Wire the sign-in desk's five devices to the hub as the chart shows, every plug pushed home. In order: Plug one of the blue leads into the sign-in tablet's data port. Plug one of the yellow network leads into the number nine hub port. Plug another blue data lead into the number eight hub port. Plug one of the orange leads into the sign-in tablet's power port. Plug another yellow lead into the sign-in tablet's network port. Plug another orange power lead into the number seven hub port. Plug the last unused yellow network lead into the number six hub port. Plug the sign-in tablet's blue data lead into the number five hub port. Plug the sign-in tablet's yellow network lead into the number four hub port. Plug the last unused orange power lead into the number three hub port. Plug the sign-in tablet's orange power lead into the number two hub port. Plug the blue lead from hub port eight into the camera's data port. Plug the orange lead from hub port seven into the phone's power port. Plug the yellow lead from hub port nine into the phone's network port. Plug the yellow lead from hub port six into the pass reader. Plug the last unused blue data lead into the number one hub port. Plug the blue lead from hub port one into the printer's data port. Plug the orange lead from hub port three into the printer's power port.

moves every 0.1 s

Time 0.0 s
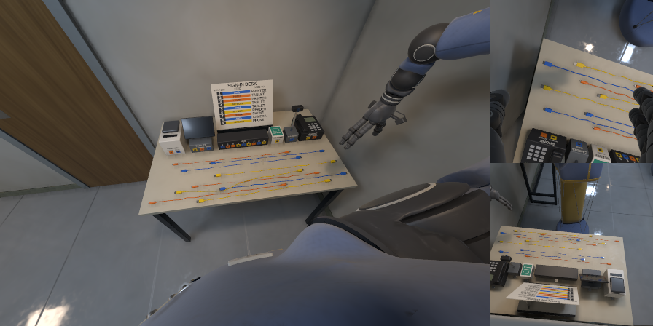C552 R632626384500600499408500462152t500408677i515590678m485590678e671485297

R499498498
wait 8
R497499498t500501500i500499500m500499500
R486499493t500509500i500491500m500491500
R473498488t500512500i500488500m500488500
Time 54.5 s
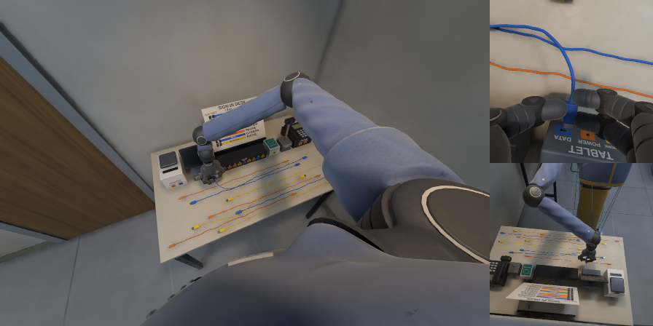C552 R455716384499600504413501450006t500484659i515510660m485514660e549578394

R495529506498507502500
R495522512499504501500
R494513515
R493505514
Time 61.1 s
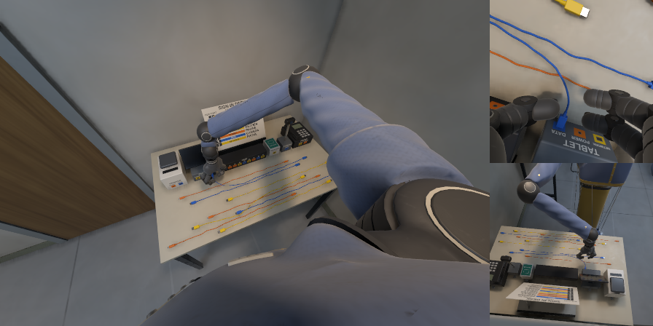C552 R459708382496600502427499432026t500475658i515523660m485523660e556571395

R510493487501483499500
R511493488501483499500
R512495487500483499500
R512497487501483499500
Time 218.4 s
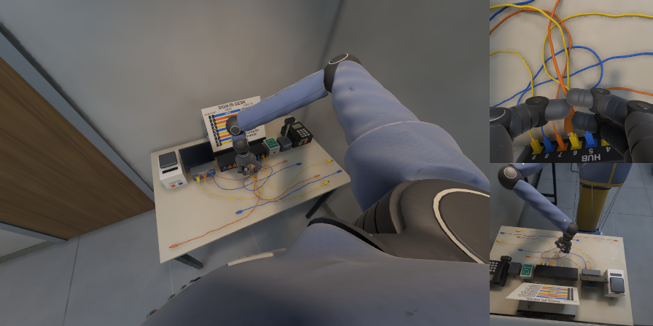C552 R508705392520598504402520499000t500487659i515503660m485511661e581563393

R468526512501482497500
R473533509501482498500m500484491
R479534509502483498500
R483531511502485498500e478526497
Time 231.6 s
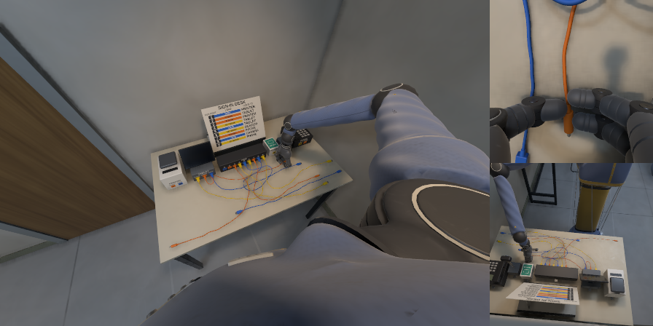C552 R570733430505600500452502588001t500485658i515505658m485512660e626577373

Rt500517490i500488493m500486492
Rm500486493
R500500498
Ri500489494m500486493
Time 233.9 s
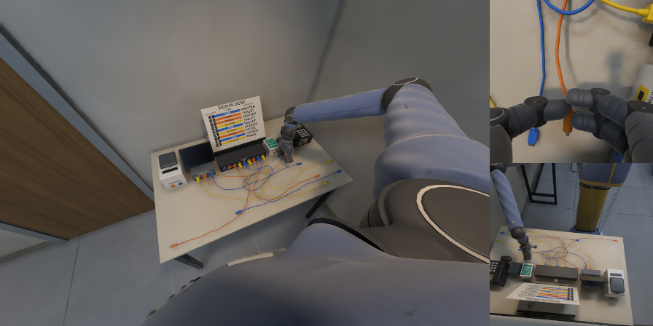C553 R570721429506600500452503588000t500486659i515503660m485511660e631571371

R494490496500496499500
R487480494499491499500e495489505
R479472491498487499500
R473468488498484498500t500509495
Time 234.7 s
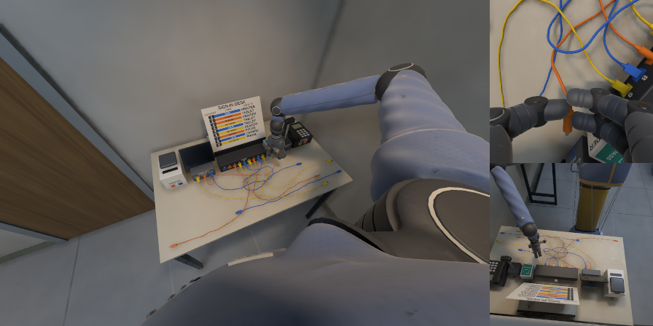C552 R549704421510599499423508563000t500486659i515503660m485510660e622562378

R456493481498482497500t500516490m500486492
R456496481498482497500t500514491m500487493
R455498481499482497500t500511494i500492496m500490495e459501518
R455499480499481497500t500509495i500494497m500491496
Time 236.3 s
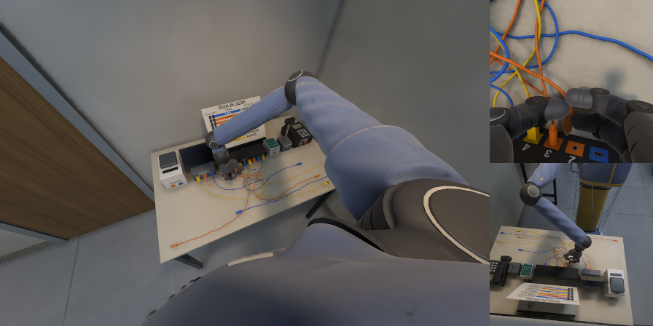C552 R486724398522596516410526464000t500487660i515502660m485510661e552576394

R490510512t500518488i500487492m500484491
R493504512t500516489i500489493m500486492
R496501507
Rt500513492i500492495m500489494
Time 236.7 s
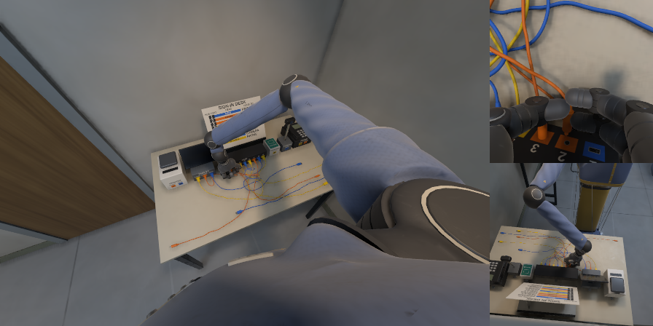C552 R482728403521596516411526462000t500487660i515502660m485510661e549578393

Rt500509494i500494497m500491496
Rt500507496i500496498m500493497
Rt500505497i500498499m500495498
hold
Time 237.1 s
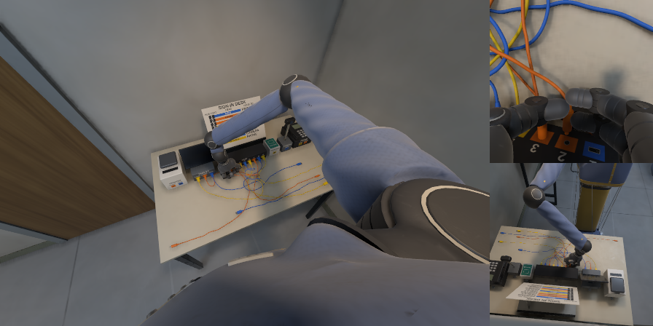C552 R482728403521596517411526462000t500486660i515503660m485510661e549578393

hold
hold
R498497500501499500500t500507496i500496498m500494497
R497496502501498500500
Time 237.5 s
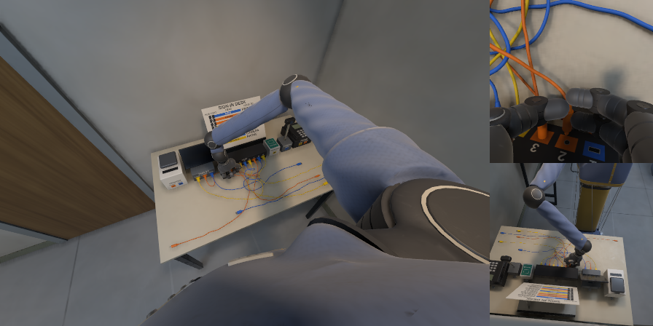C552 R482728403521596517411526462000t500486660i515503660m485510661e549578393

R497496503500498500500
R497498503t500508495i500495497m500493496
R498498503
R498499502
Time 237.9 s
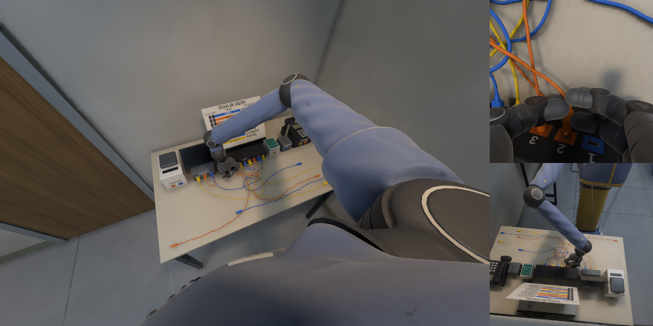C552 R481727405520596517412526460000t500486660i515503660m485510661e549578393

R498498503t500509494i500494497m500492496
R498498503t500507496i500496498m500494497
Rt500505497i500498499m500495498
hold
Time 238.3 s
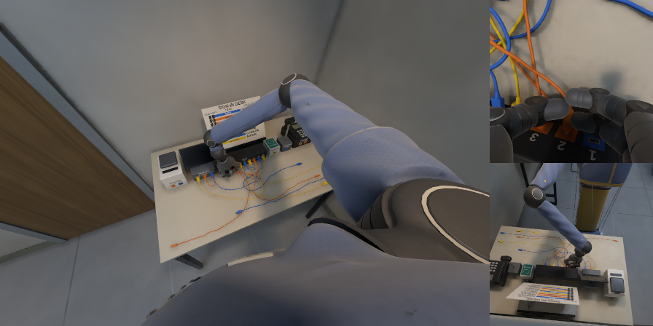C552 R481727406520596517412526460000t500486660i515502660m485510661e548578394

hold
R498499502
R497498504
R496498506
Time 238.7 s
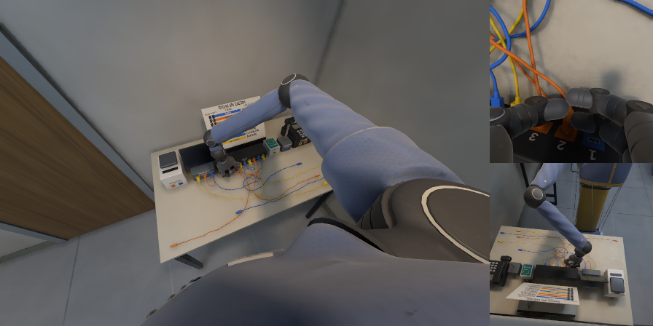C552 R480727406520596517412526460000t500486660i515503660m485510661e548578394

R496497508t500506496i500497498
R495497509t500505497
R495498509e494498500
R496498507
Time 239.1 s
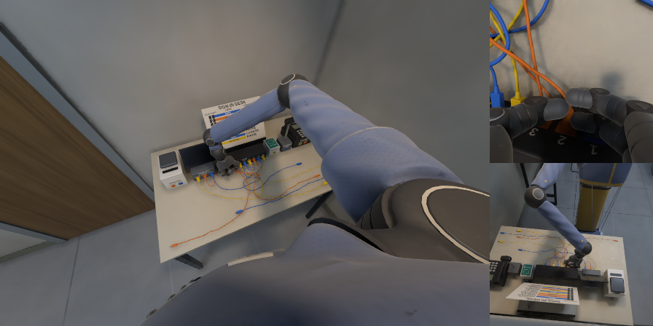C552 R480727408521596517412526460000t500486660i515502660m485510661e547578394

R497498506
R498498503
R500499499t500506496
R500499499
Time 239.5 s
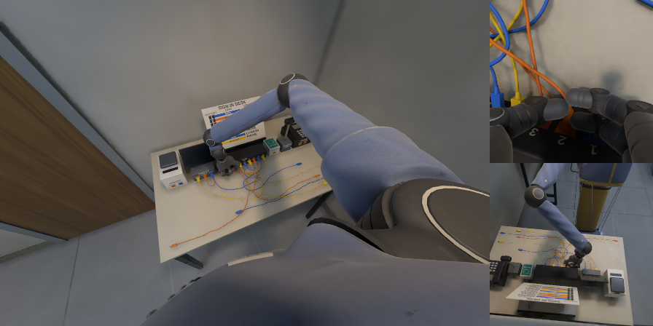C552 R480727408520596518412526460000t500485660i515502660m485510661e547578394

Rt500508496i500496498m500494497
Rt500507497i500497499m500495498
hold
Rt500505497i500498499m500496498
R500498499t500502497i500503499m500499498
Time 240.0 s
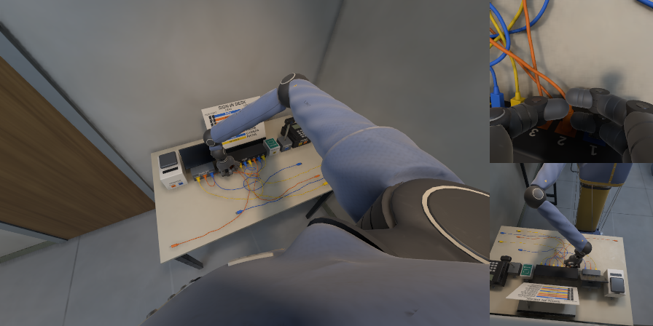C552 R480727407520596518412526460000t500486660i515503660m485510661e547577394

Rt500496499i500512500m500506499
Rt500492499i500517500m500511499
Rt500492499i500516500m500511500
R500499498m500507500
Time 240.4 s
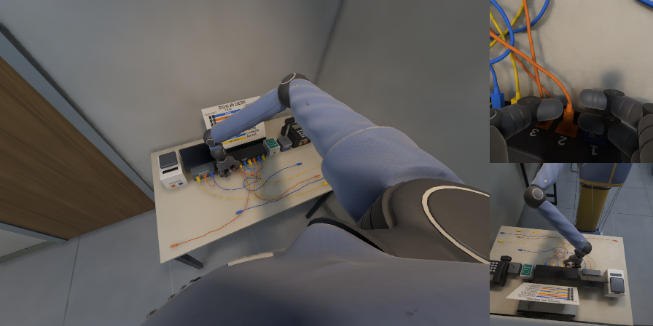C552 R480727407520596518412526460019t500478659i515519660m485520660e548577393

Rt500498500i500504500
hold
R500497499
R500494499
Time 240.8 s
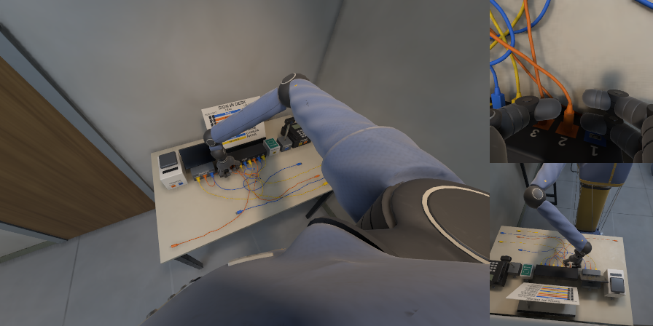C552 R480727407520596518412526460022t500477659i515521660m485522660e548577393

R500490498
R501485495
R502481491
R505476485
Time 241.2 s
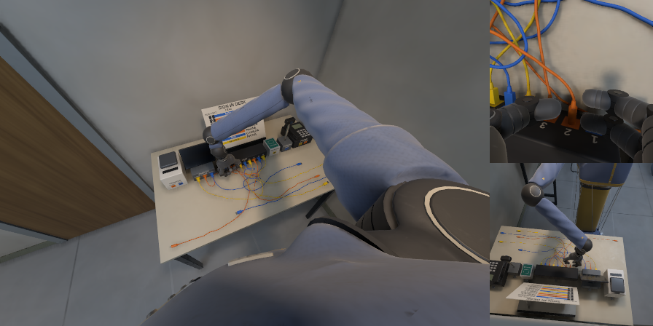C552 R481721405520596518412526460022t500477659i515521660m485522660e550574394

R507474480e510484503
R505482486
R502493494
hold
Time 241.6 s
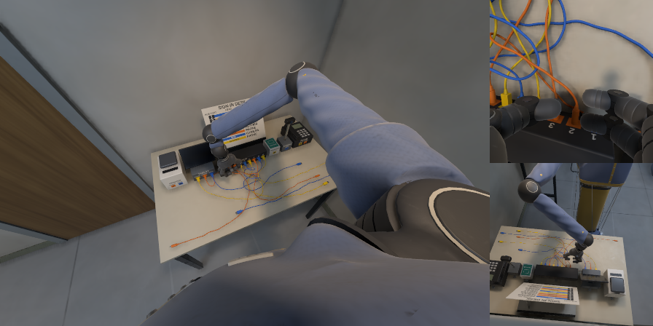C552 R483714400520596518412526460022t500477659i515521660m485522660e553569395

hold
hold
hold
R509490497500501500500t500498500i500502500m500502500
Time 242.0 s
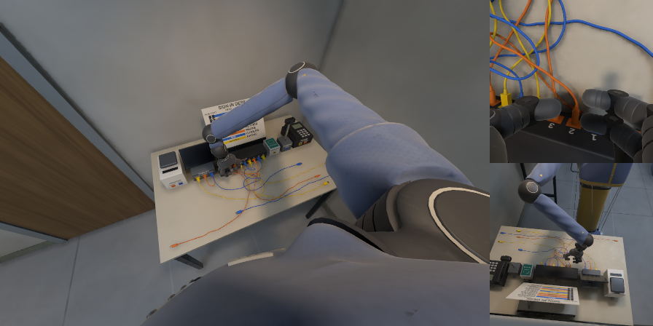C552 R484714400520596517412526460023t500477659i515522660m485522660e553569395

R519481495500504500500
R529475495500509501500
R535473495499514501500
R540475498498517502500
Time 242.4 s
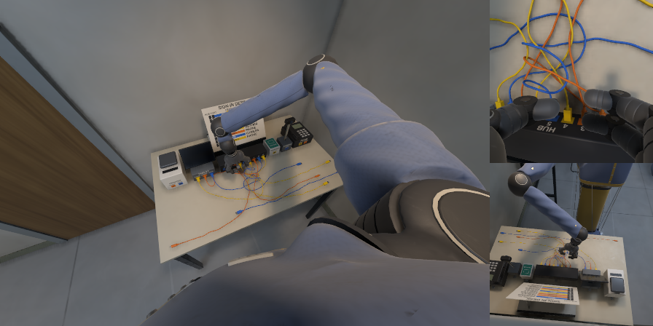C552 R497704398521597514406524475026t500475659i515523660m485524660e567564395

R543479501499518502500e549489494
R545486505499518502500e549490492
R546491508499518502500e547493490
R547497511499518502500
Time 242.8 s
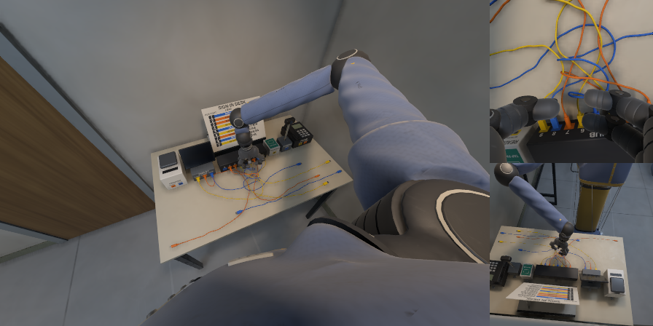C552 R517699401520598507402520501026t500475659i515523660m485524660e588559392

R546499513499518502500
R547502513499518502500
R546503514500518502500e541500484
R546504514501518502500
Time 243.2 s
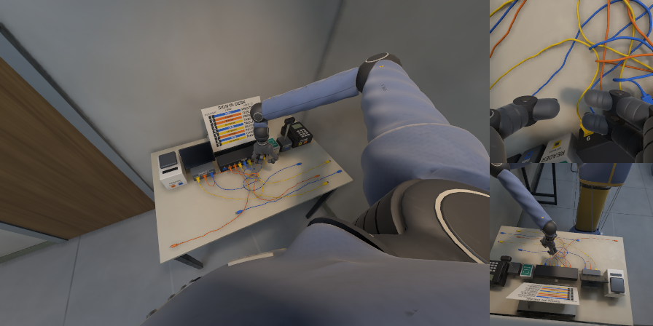C552 R537701408518598501405517527026t500475659i515523660m485524660e608559385

R546503514501518502500
R547504514501518502500
R546503514501517502500e534502481
R546503514501518502500e532500481
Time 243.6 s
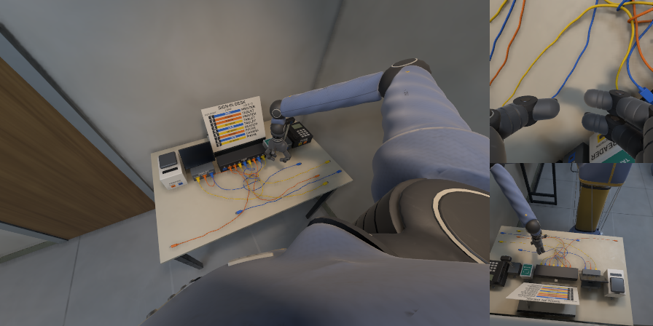C552 R557703414514599498416514552026t500475659i515523660m485524660e624560377

R545503514502518502500e530501481
R545506514502518502500e528503481
R545508513502518502500e525504482
R544512512502517502500
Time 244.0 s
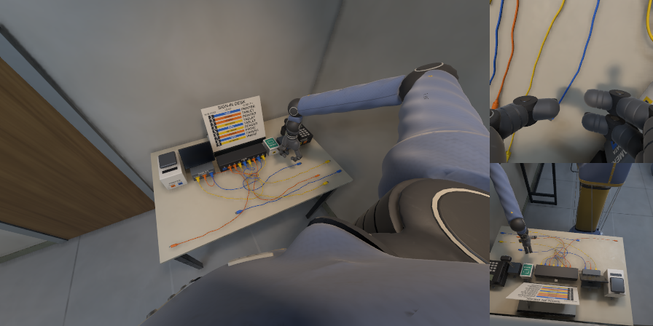C552 R577706421511599496433510574026t500475659i515523660m485524660e636560369

R542515510502517501500
R537517508502516501500
R531518507502514501500
R524517505502511501500
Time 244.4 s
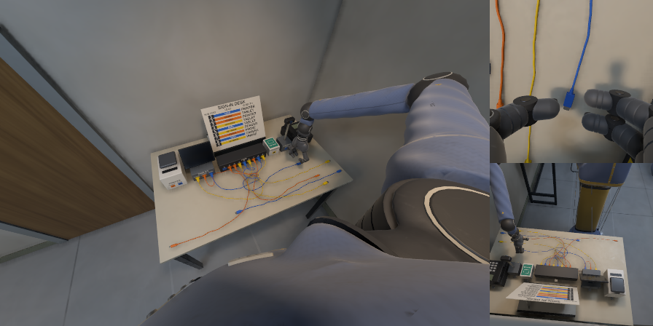C552 R592715425508600496451508587026t500475659i515523660m485524660e643564363

R519514503502509501500
R511507501e501503498
R503501499501502500500
hold
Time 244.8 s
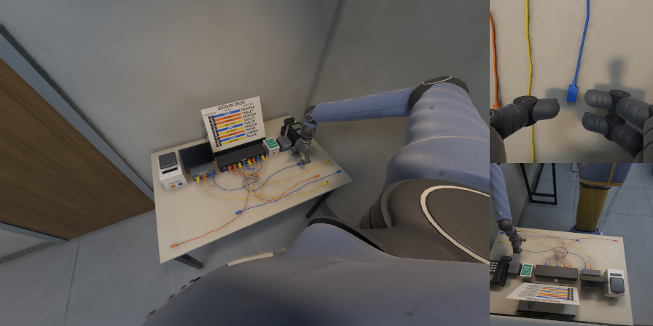C552 R596719426507600497457506590026t500475659i515523660m485524660e644566362

R499499498
hold
hold
R499509498
R499520497500501500500
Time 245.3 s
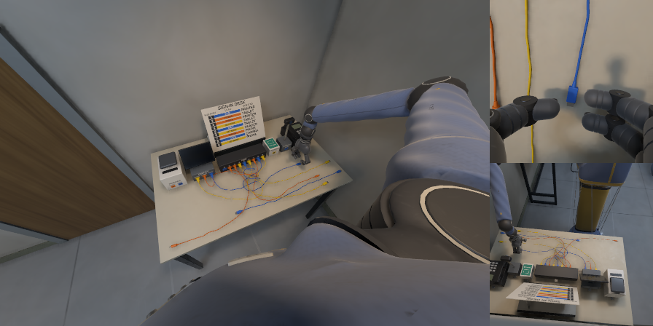C552 R596721426507600497457506590026t500475659i515523660m485524660e643567362

R499523497
R500521498501501500500
R499517498
R500514498e492508505
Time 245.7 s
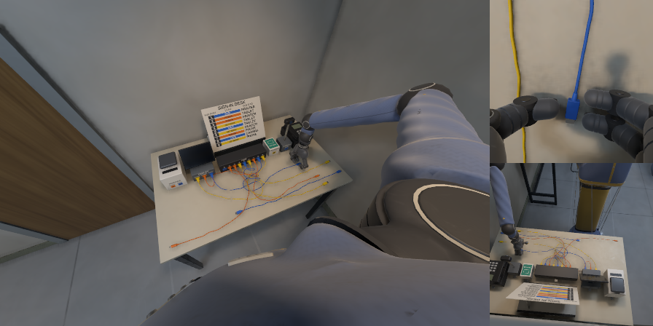C552 R596730425507600497458506591026t500475659i515523660m485524660e640572363

R500509499
R499505499
R500503498
Ri500502503m500500501
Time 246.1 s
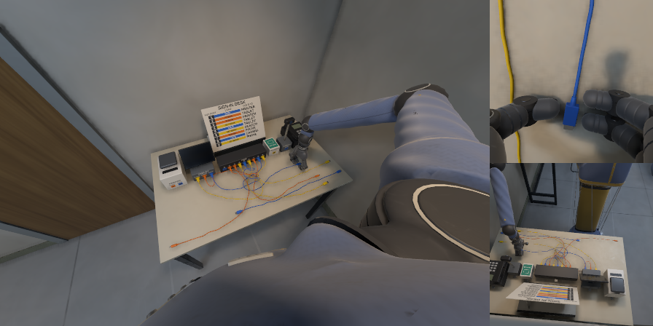C552 R596733426507600497459505591025t500475659i515522658m485523659e639573365

hold
hold
Rt500506500i500498502m500496501
Ri500497502
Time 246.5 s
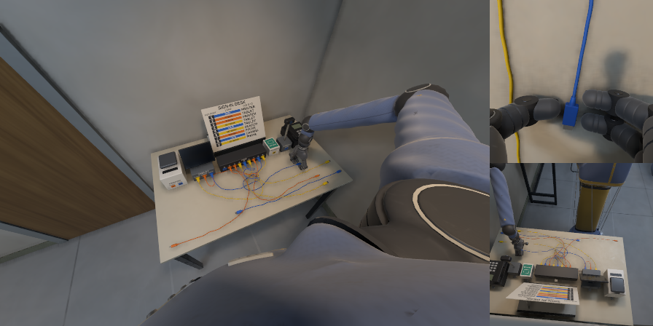C552 R596733426506600498459505591021t500478659i515521658m485521660e640573365

R500502497m500496501
Rt500503500i500497502m500496501
Rt500503500i500497502m500495501
Rt500503500i500497502m500495500
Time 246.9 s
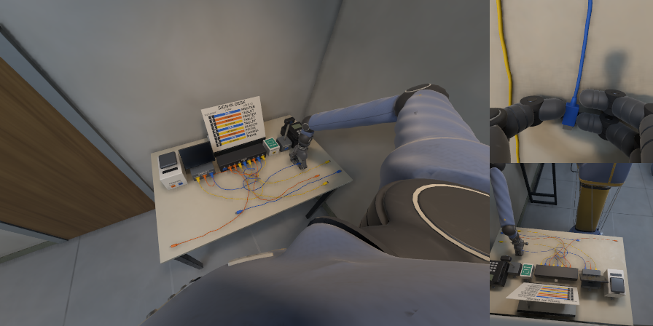C552 R596733426506600498459505591013t500482659i515518659m485516660e640572364

Rt500503500i500497502m500495500
Rt500498500i500497502m500501500
Ri500497502
Ri500496501
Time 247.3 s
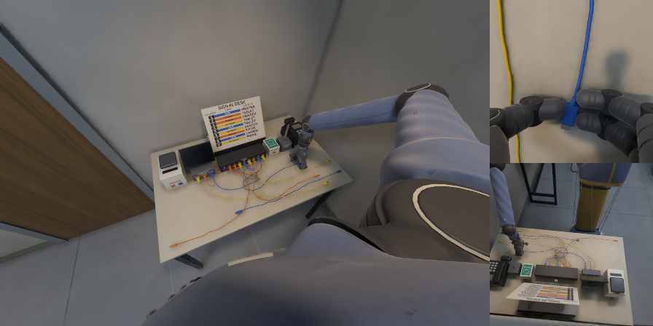C552 R596733426506600498459505591012t500481659i515514659m485516660e640572365

hold
Ri500497501
Ri500497502
hold
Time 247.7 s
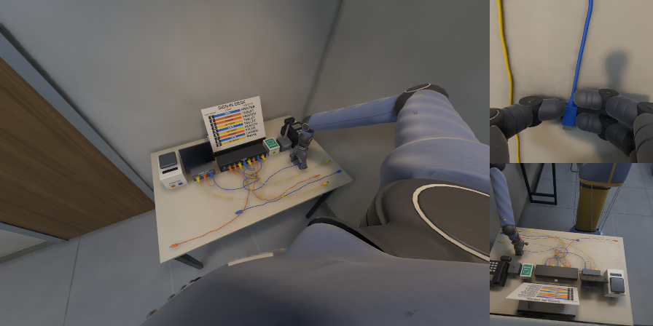C552 R596733426506600498459505591010t500481658i515511658m485516659e640573365

Ri500500502
Rt500507497i500498499m500495498
Rt500514493i500493496m500490495
Rt500518490i500488494m500486493
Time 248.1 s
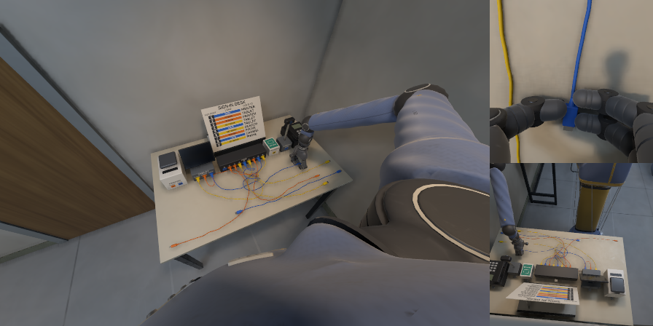C552 R596733426506600497459505591007t500483658i515511658m485515659e639573365

hold
hold
Rt500516490
Ri500487494m500486493
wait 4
R500502497
hold
R500500497
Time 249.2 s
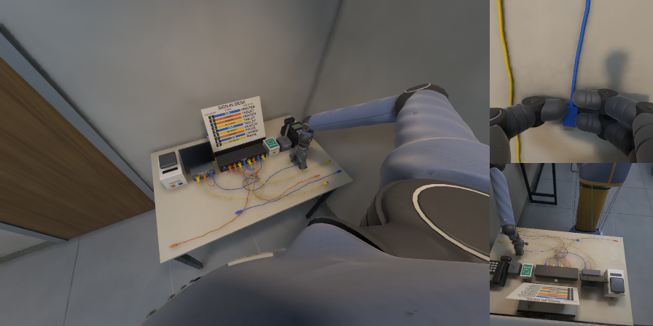C552 R596733426507600498459505591007t500484658i515511658m485515659e639573365

R500496497
R500489498
R499481499
R499476498
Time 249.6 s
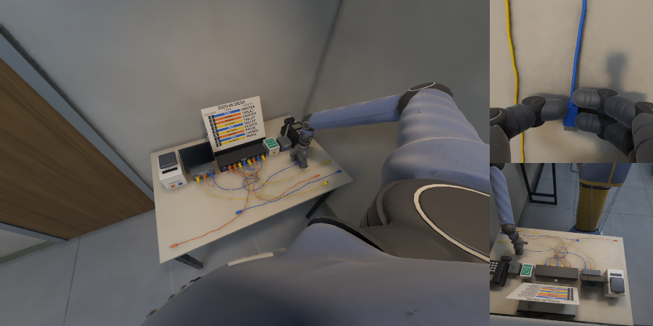C553 R596729425507600497458505591006t500484658i515510659m485515659e641571363

R500473498500501500500
R500478498
R500488500
hold
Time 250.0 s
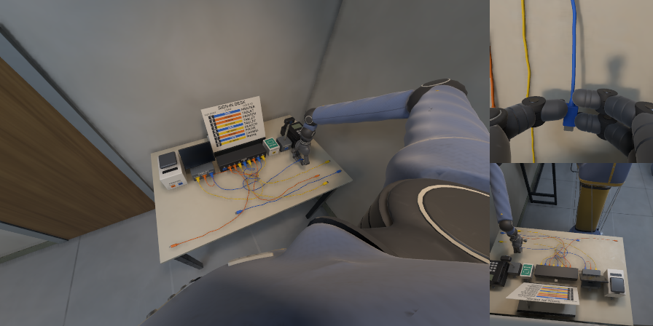C552 R596721425507600497459505591006t500484658i515510659m485515659e644567361

hold
hold
R499492499500492500500e498495503
R498486500500485500500
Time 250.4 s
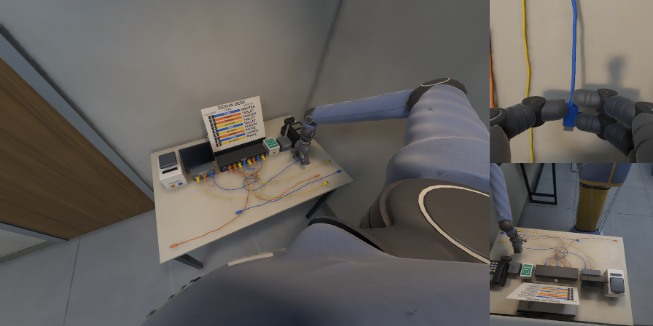C552 R596720425507600497455505589006t500484658i515510659m485515659e644566361

R498483501500483500500
R498484501500483500500
R497485502500483501500
R497486503500483501500
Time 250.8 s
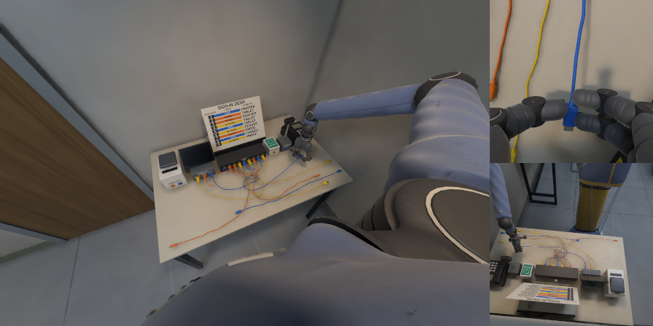C552 R595714426507600499436505577006t500484658i515510659m485515659e646562361

R497486505500483500500
R496487506500483500500
R494489508500483501500e494494506
R493491509501483501500
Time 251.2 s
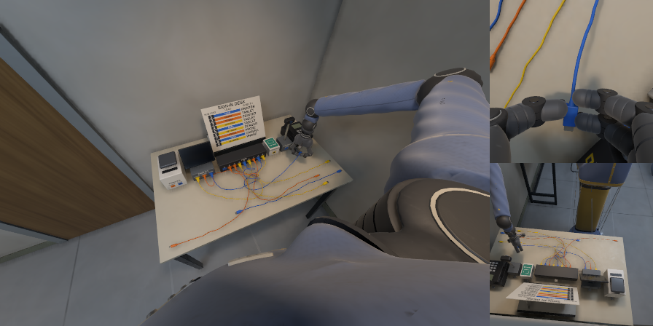C552 R593709430505600501416504555006t500484658i515510659m485515659e646559361

R493494510501482500500
R493497511500482500500t500517490i500487493m500485493
R493500511500483500500
R493504510500483501500
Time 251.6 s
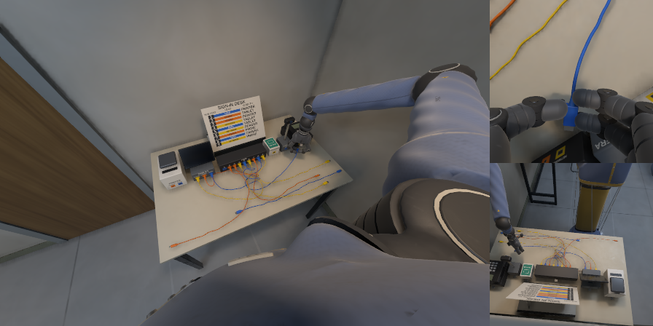C552 R590708435504600502405503530006t500484658i515510659m485515660e642558364

R494507508500483501500
R495508506501483500500
R496510504501483500500e489503508
R498511502500483501500
